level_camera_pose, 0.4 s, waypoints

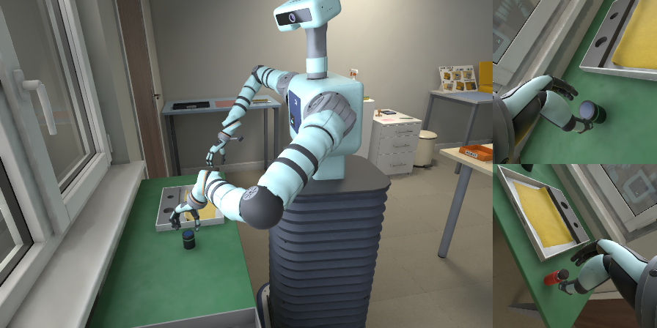R -155 543 1272, 0 100 0, -85 0 -53, 43, tips 12 12 104, 18 67 105, 3 67 105. L -212 565 803, 0 100 0, 96 0 -27, 53, tips 13 -6 104, 18 -72 105, 3 -72 105. Base. Camera 643, -1 40 92, 100 3 0
R461636568500600500415500447043t500500500i500500500m500500500 L447641451500600500596500473053t500500500i500500500m500500500 B500500500

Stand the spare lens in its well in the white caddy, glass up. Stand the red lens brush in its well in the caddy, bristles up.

R461645568500600500415500447032t500506500i500494500m500495499 L447646451500600500596500473044t500491500i500505500m500504500
